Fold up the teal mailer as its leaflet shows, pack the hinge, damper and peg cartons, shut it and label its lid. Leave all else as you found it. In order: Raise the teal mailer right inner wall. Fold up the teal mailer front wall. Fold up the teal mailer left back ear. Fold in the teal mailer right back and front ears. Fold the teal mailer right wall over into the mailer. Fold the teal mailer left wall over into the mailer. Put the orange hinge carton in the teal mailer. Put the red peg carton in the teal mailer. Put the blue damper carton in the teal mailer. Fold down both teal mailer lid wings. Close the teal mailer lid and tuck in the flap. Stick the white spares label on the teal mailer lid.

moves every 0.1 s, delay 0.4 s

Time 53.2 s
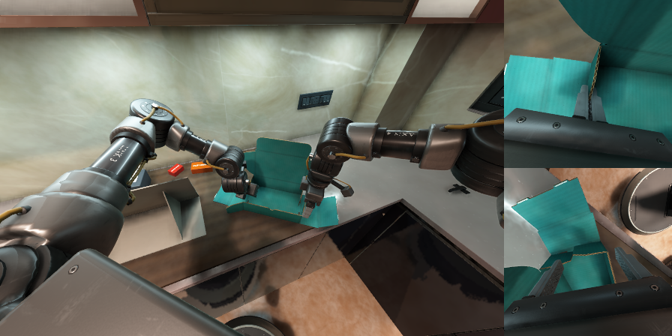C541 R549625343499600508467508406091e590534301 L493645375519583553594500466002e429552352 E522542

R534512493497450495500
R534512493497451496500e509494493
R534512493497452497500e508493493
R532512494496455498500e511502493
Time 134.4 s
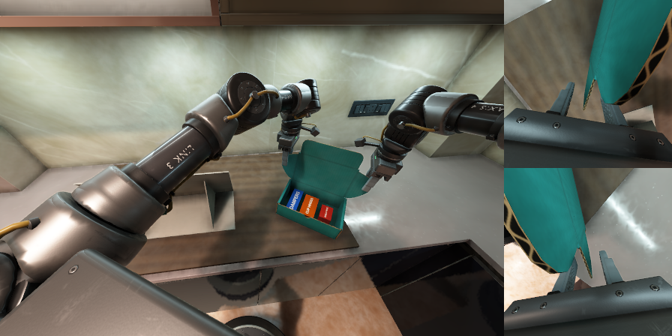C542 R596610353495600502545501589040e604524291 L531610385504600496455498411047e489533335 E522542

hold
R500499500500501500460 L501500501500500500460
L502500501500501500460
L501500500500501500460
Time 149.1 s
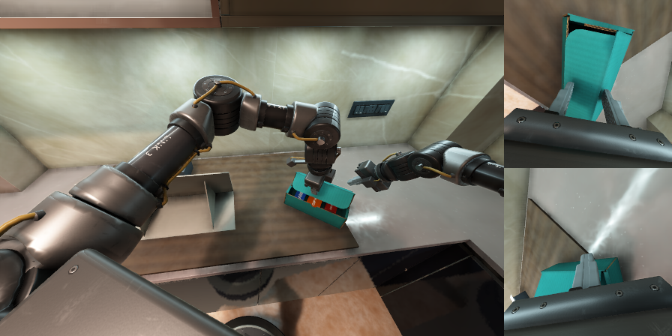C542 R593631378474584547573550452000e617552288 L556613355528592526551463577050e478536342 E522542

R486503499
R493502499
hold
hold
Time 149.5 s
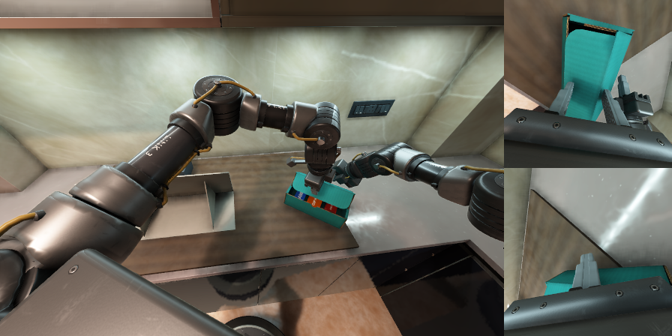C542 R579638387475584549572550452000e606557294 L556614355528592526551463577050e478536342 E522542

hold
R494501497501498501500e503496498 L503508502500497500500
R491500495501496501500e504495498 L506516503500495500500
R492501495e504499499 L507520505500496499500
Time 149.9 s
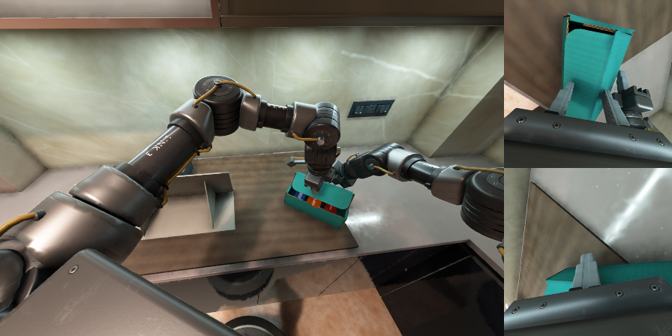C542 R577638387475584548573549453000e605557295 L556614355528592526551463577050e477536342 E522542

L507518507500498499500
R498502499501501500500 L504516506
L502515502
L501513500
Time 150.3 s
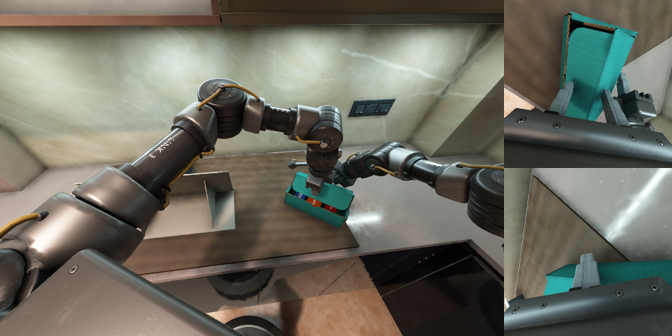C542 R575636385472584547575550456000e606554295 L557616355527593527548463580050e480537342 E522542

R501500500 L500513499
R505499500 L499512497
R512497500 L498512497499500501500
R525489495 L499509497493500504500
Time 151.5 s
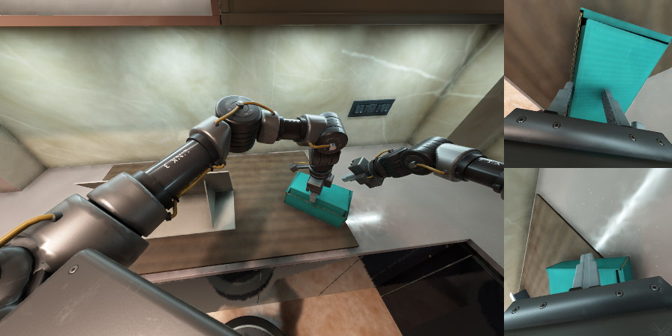C542 R594625375473583549574550456000e621547285 L557627355515599506550487586052e487545339 E522542

R501501499 L500502500499500501500
hold
hold
hold
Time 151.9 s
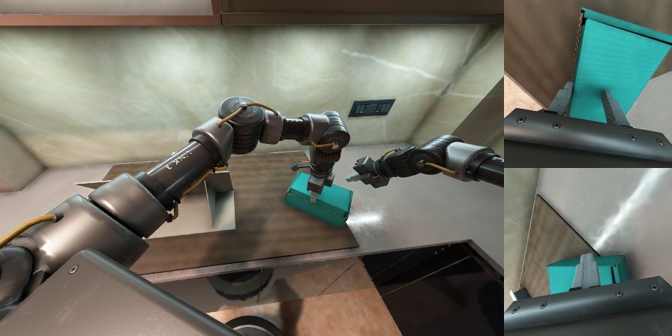C542 R594624375472583548575550456000e624545282 L557627355515599505550488586052e489545338 E522542

hold
R500501501
hold
R501501501
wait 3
L497503495499500500523
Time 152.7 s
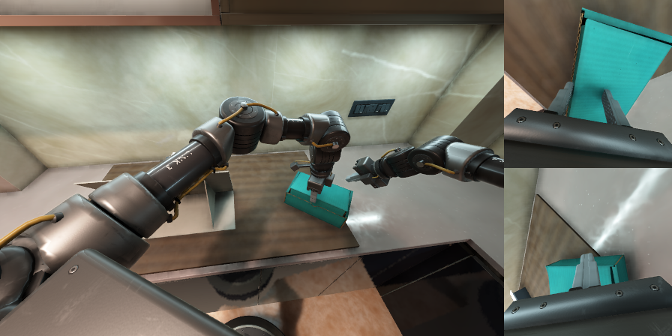C542 R594624375472583548575550456000e623545282 L557627355514599505550489586051e490545337 E522542

L495504490
L495504490
L498504495
L499507498
L499511497
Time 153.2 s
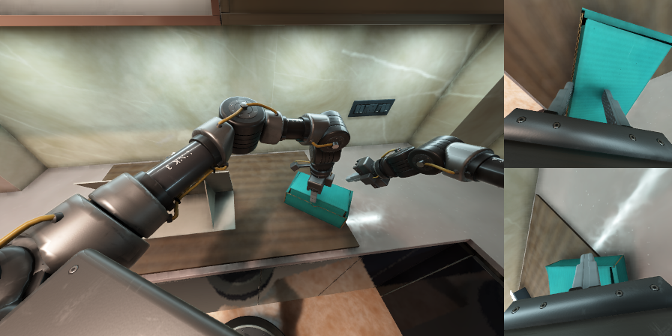C542 R595624375472583548575550456000e623545282 L556627354515599504550489586057e488545338 E522542

L499514497
L499513498
L499511498
L500508499
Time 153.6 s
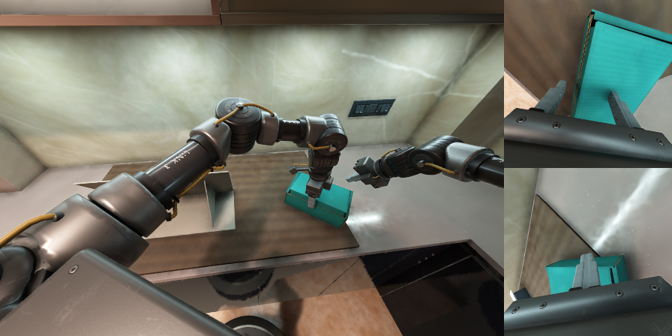C542 R595624375472583548575550456000e623545282 L556628352515599504550489586075e487546339 E522542

Le502500499
L499503499
L499496499
L500489499
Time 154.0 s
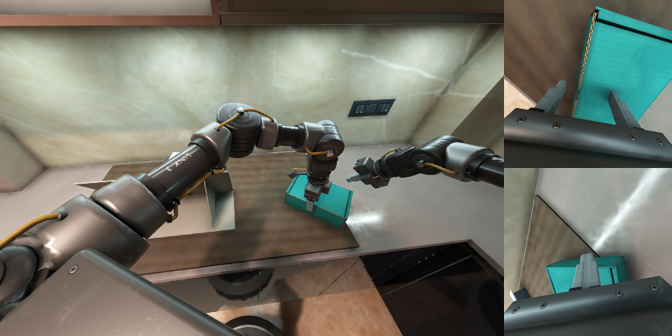C542 R595624375472583548575550456000e623545282 L555633352515599504550489586075e487549339 E522542

L500489499
hold
hold
hold
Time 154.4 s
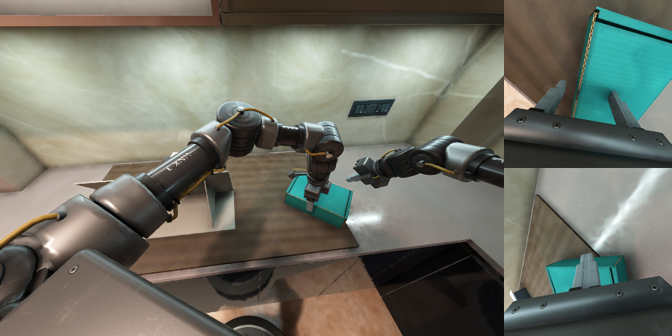C542 R595624375472583548575550456000e623545282 L555632352515599505550489586074e487548339 E522542

hold
R500498500 L500498500
R499492499e499490500 L500492499e501491500
R499483499e499481500 L500483499e501482500
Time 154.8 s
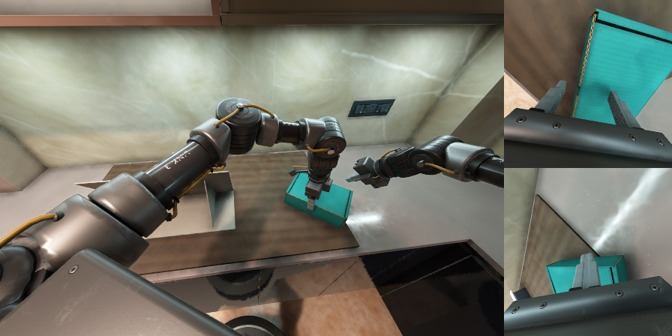C542 R595624375472583548575550456000e623545282 L555630352514599504550489586074e487546339 E522542

R499476500e499476500 L500476499e501476500
R500472500e500474500 L499472499e500475500
R500473500e500475500 L499473500e500476500
R500475500e500476500 L500475501e501476500
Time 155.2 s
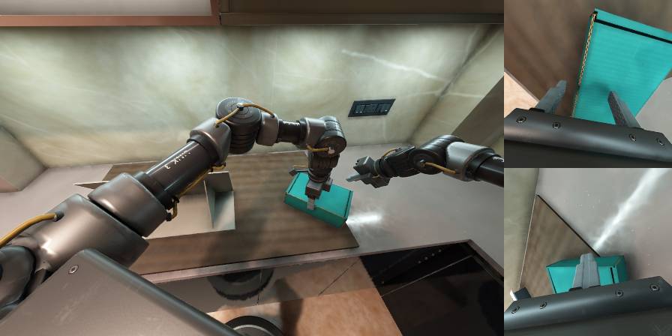C542 R595624374472583548575550456000e623544282 L555629351514599504550490586074e487546338 E522542

R500476500e500477500 L500477500e501476499
R500479500e500479500 L500479500e501479499
R500482500e500482500 L500482500e501482500
R499487500e500484501 L500487500e501485500
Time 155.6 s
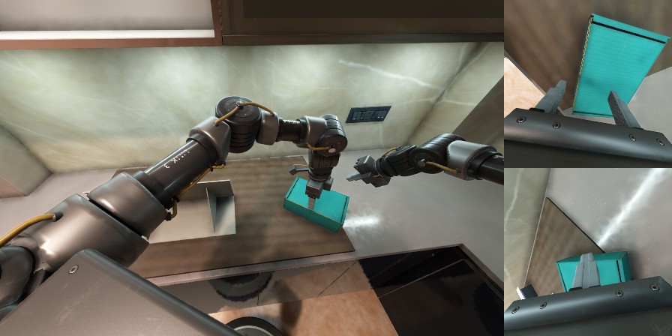C542 R595623375472583548575550456000e623544282 L555628351514599504550489586074e487545339 E522542

hold
hold
hold
hold
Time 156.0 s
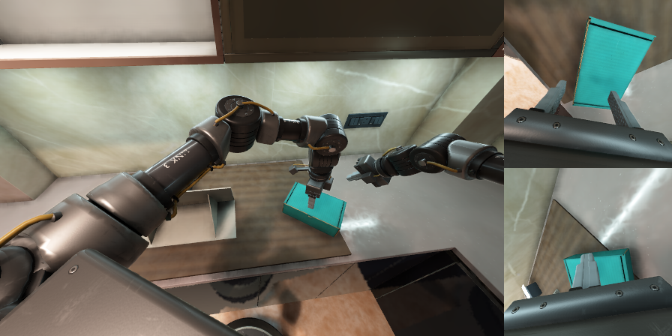C542 R595623375472583548575550456000e623544282 L555628352514599504550490586074e487545339 E522542

hold
hold
B502500493
B507500477
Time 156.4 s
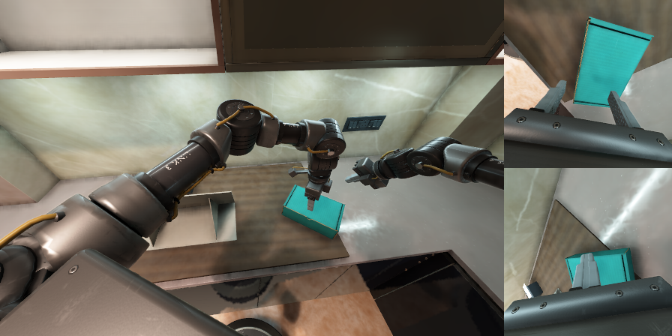C542 R594625375472583548575550456000e623545282 L555631351514599504550490586074e487547339 E522542

R502500500 L501500500 B512500459
L504500500 B515499449
R505502499 B515499450
B512500461
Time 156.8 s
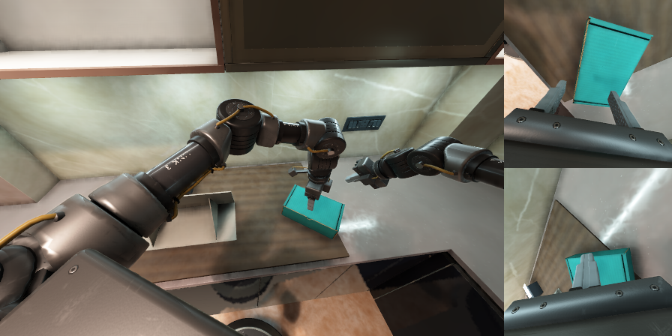C542 R595625375472583548575550456000e624545283 L555630352514599504550490586074e488547339 E522542

L498499499 B506500481
hold
R492497500 L493498500
L496499500500500500500
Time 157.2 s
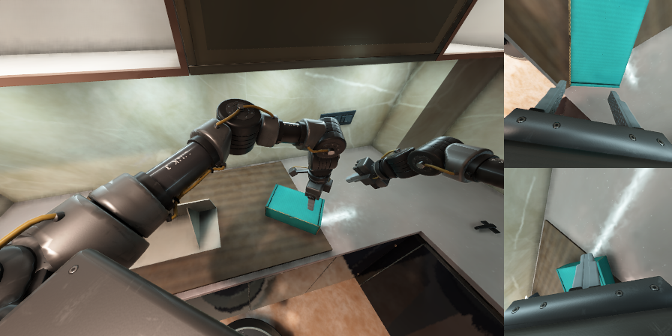C542 R595625374472583548575550456000e623545282 L555630351514599503550490586074e487546338 E522542

R501500501
hold
hold
hold
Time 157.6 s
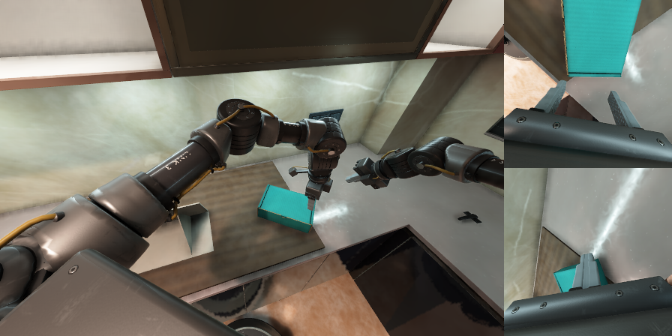C542 R595625374472583548575550456000e624545282 L555630352514599504550489586074e488546339 E522542

hold
hold
hold
L490508507498498497504
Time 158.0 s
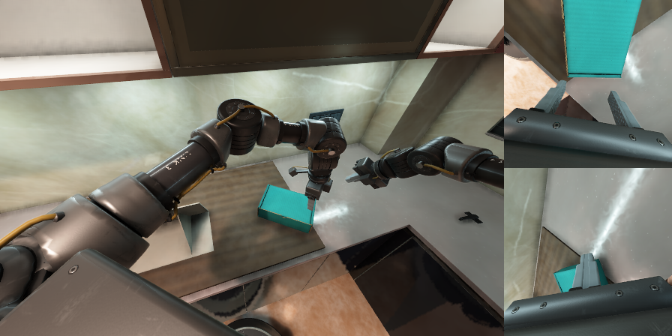C542 R594625375472583548575550456000e622545282 L555630351514599504550490586074e487546338 E522542

L477516515496496494500
L461523523494493491500
L452524526493492489500
L446524526494491489500
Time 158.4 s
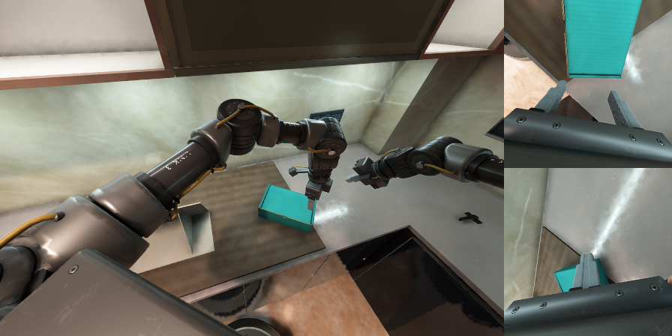C542 R595625375472583548575550456000e623545282 L555630352514599504550490586074e486547340 E522542

R499500499 L444521523496491491500
R496501497500499500500 L443517519498491492500e426517509
R492502495499498500500 L440513517501490493500e425512503
R488502494499497499500 L436511516502490494500e425510497
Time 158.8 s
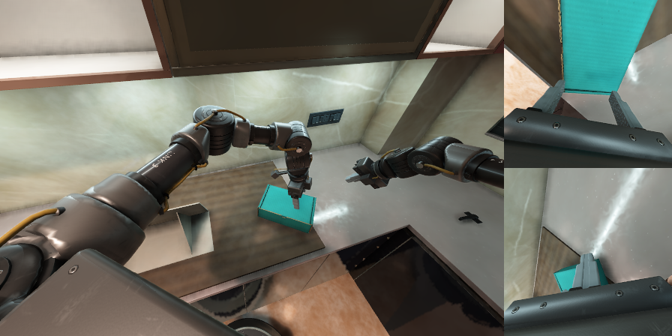C542 R595625375472583548575550456000e623545282 L542638359525597498542491590078e467555348 E522542

R487502495499497499500 L435508514503490495500e429506492
R487503495498497499500 L435506513504490495500
R487503495498497499500 L436504511504491496500
R486504494499497499500 L436503510504491497500
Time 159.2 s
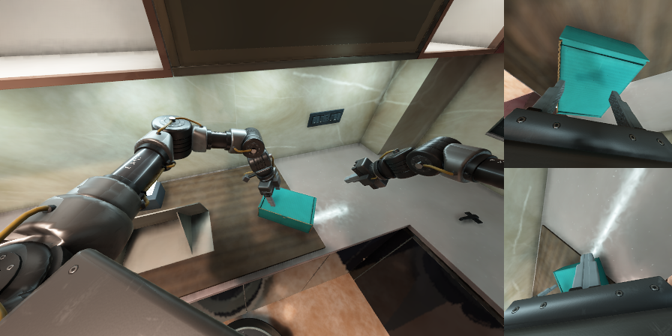C542 R593625374472584547575550457000e623545283 L518646367536593500528489595078e436562351 E522542

R485504493499497499500 L436502510504491498500
R484504493498496499500 L434502509503491498500e445496472
R484503493498496499500 L435500509502492499500
R484504493498496499500 L433499509501492500500
